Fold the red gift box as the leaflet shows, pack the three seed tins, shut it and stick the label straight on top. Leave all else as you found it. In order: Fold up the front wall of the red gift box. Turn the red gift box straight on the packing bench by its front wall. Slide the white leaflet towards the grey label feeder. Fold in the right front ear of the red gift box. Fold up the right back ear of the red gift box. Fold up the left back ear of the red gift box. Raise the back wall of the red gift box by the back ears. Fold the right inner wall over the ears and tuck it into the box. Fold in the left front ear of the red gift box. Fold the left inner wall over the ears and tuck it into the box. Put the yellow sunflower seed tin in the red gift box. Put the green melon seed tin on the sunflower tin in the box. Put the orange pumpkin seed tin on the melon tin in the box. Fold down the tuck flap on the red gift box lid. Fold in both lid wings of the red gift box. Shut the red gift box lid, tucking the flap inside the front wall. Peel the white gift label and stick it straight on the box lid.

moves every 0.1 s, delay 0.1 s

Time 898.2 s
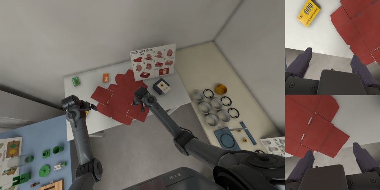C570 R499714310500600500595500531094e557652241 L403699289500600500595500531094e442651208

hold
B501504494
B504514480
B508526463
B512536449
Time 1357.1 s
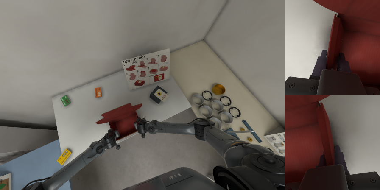C570 R494742279485593532591500541013e582647257 L444737258488594533592498540026e397634188

L496502498498501503490
L496502498498500503490
L497502498498500503490
L497502498498500504490
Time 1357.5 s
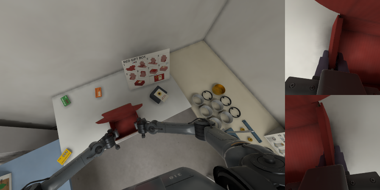C570 R494742279485593532591500541013e582647257 L443737258490594533592496540020e396633188

L498502498499501504491
L498502498499501504491
L499503498498500504492
hold
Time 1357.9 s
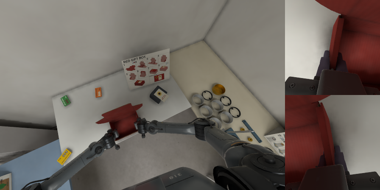C570 R494742279485593533591500541013e582647257 L443737258489594533592497540017e396633188

L499502499
hold
R501500500500500500500
hold
hold
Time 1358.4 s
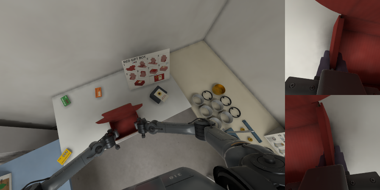C570 R494742279485593532591500541013e582647257 L443737258488594532592498540016e397633188

hold
R500500500500500500517 L499502499500501502500
L499501499500501501500
L500500500
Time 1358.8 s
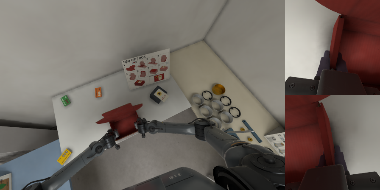C570 R494742279485594532591500541013e582647256 L443737258488594532592498540016e397633188

R500496500501500500528 L500500500500500501500
R500481501503501501500 L500499501500500500500
R501464500503501501510 L501499501
R503457499501501500500 L500499501501500500500
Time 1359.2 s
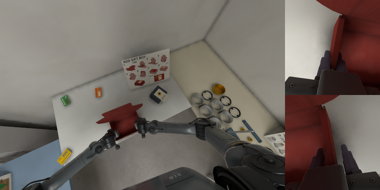C570 R494738279485593534592500540042e584647257 L443737258489594532592498540014e397633188

R504458497500502500506
R509463492500504500500
R516470488500506499500 L500500500500500500490
R524480481500508499500 L501500500
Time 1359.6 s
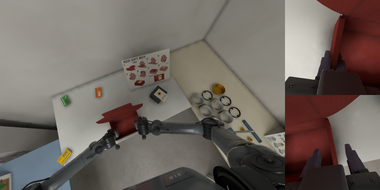C570 R496720278485593535593500537058e592645257 L443736258488594532592498540014e397633188

R529487475500510500500
R534491473500512500500
R536494471500513500503
R536495469500513500500
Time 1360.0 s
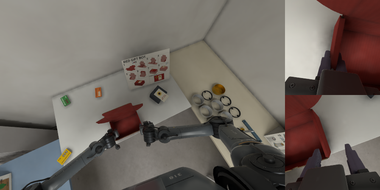C570 R509713268491593536597500523058e601640260 L443736258488594532592498540013e397633188

R536495469500513500500
R537496469500513500500
R535496472500512499500e496485522
R521498483500508499500
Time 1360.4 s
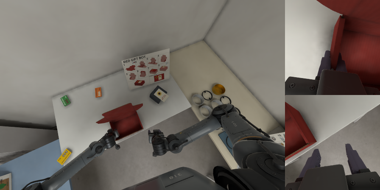C570 R525710254498593538600501504061e601631274 L443736258488594532592498540013e397633188

R507500494
hold
hold
hold
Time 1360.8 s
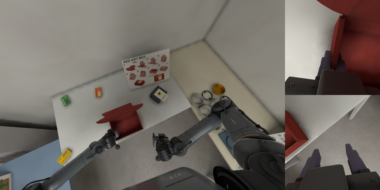C570 R531710250501593538600500497061e601629277 L443736258488594532592498540013e397633188

hold
L500505500501500500507
L499511500502500502500
L499515498502501502500
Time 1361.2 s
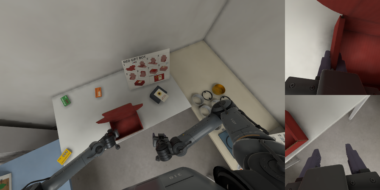C570 R531710250501593538600500497061e601629276 L443737258488594532592498540013e397634188

L499519498502501502500
L499517497501501501507
R501499499 L500514497
L500514497
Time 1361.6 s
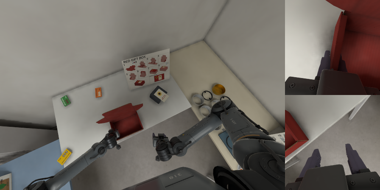C570 R531710250501593538600500497061e601629276 L443741258486593534592499540014e399635189

L500515497
L499514497501500501500
hold
hold
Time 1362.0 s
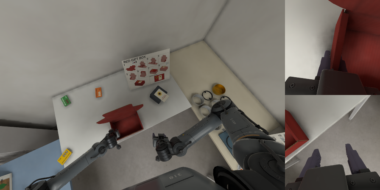C570 R530710250501593538600500497061e601629276 L443742258486593533592499540014e399636189

hold
hold
L499510497501501501516
L499507497
L499504498
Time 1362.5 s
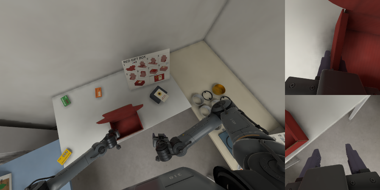C570 R531710250501593538600500497061e601629276 L443742258486593533592499540014e399635189

L499498498502500501529
L499480498e490490498
L499461499501500501527e482484494
L497452500501501501500e481482490
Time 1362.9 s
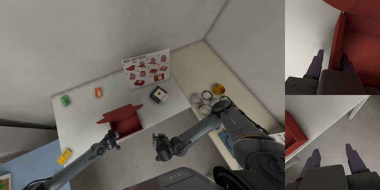C570 R531710250501593538600500497061e601629276 L443736257486593534592500540049e397634188

L496454497500501500512e483483487
L489463492500503500500
L480474487500505501511
L470486480499507500500
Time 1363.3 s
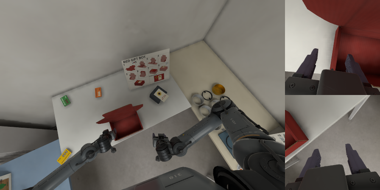C570 R531710250501593538600500497061e601629276 L439717255486593535593500536074e389626183

L464495475498508500506
L459501475498510500500
L457504476499512500500
L456506477499513500500
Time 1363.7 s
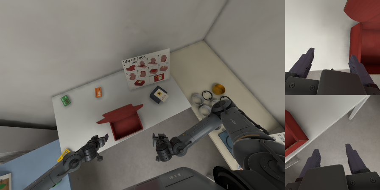C570 R531710250501593538600500497061e601629276 L423715245491594534597501523084e380611174

L456508478498513500500
L456508480498513500500
L456508480498513500500
L455509480498514500500
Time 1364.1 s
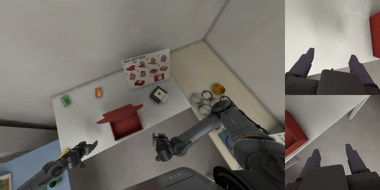C570 R531710250501593538600500497061e601629276 L404719235498594533600501503084e375598168

L455509480498514500500
L456509479498513500500
L455509479498513500500
L455508479498514500500
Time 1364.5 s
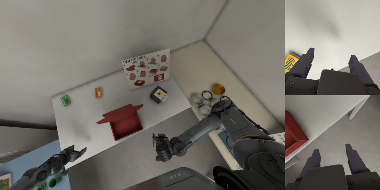C570 R531710250501593538600500497061e601629276 L384723225505595530598501482084e373591166

L455508480499514501500
L455508479498513501500
L456509479498513500500
L455508480498513500500
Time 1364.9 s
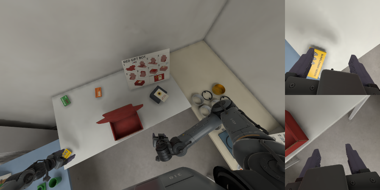C570 R531710250501593538600500497061e601629276 L365726216510596526592501462084e373591166

L459508482498513500500
L475505489499508501500
L492502497
hold
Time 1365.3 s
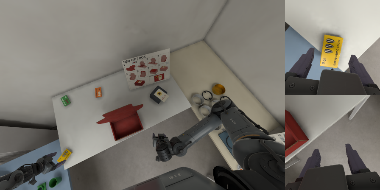C570 R531710250501593538600500497061e601629276 L351729210513596523586500448084e374596169

L500500500
L500502500e499500504
L499517499
L499531499
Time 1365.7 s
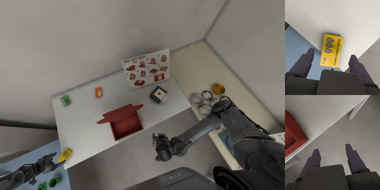C570 R531710250501593538600500497061e601629276 L350730209513597522586500449084e374596170

L501532499
L500524500
L499513500
hold
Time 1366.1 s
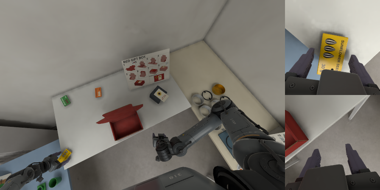C570 R531710250501593538600500497061e601629276 L350742209513597522586500449084e378608175

hold
L499500500500500500460
L500500500500500500460
L501500500500500500460
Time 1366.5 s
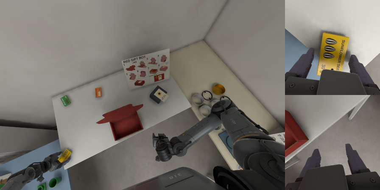C570 R531710250501593538600500497061e601629276 L350743209513597522586500449084e379610176

L500500500
hold
L500500500500500500460
L500500500500500500460
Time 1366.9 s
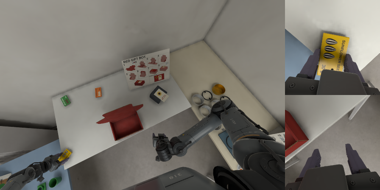C570 R531710250501593538600500497061e601629276 L350743209513597522586500449057e379610176

L500500500500500500490
L500496500500500500490
L500478500500500500490
L499462500
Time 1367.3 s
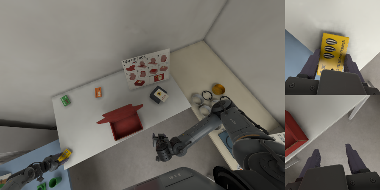C570 R531710250501593538600500497061e601629276 L351741209513597522586500449057e378609175

L498471499
L500490500
L503500501
hold
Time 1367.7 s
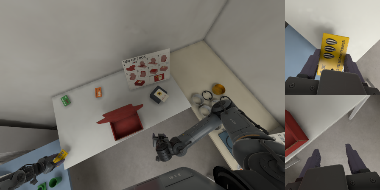C570 R531710250501593538600500497061e601629276 L350731209513597522586500449057e374598171

hold
hold
hold
L519496509500495500500
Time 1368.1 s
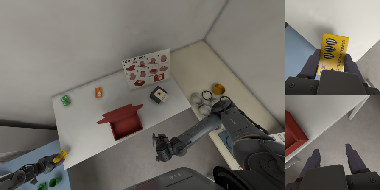C570 R531710250501593538600500497061e601629276 L350731209513597522586500449057e374598171

L539492518500490500500
L547490521500489500500
L546490521500489499500
L545490521500489499500
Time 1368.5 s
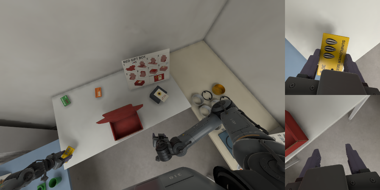C570 R531710250501593538600500497061e601629276 L366728216510597524592500461057e373594168

L545490521500489500500
L545490521500488500500
L545490521500488499500
L545490521500489499500
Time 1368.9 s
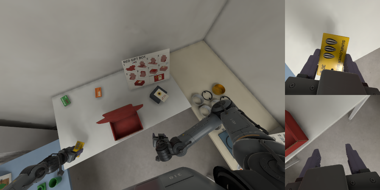C570 R531710250501593538600500497061e601629276 L386724226505597525598500478057e373592167

L545490521500489500500e502511507
L546490521500489500500e503515511
L545490521500489500500e504518512
L545491521500489500500
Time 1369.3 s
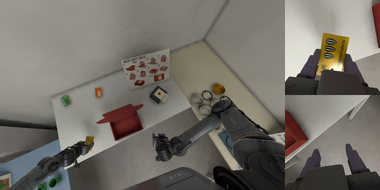C570 R531710250501593538600500497061e601629276 L406719236501597526600500495057e374597170

L545491521500489500500
L545493522500490500500
L545495522500490500500
L545497523500491500500
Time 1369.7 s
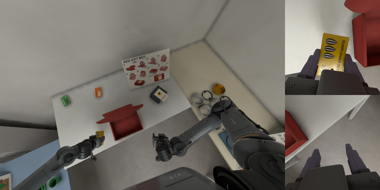C570 R531710250501593538600500497061e601629276 L425715245497597526599500512057e378608177

L545499523500491500500
L545501523500492500500e528536528
L545501524500492500500e532535529
L544501524500492500500e538535527
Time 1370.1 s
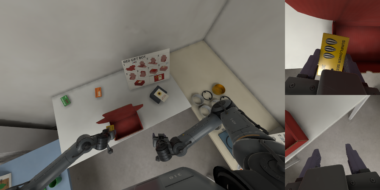C570 R531710250501593538600500497061e601629276 L445715256494597525597500525057e388624188

L544502523500492500500e542534524
L541506521500493500500e540528522
L535511519500494500500e534519521
L525522513500495500500e521508520
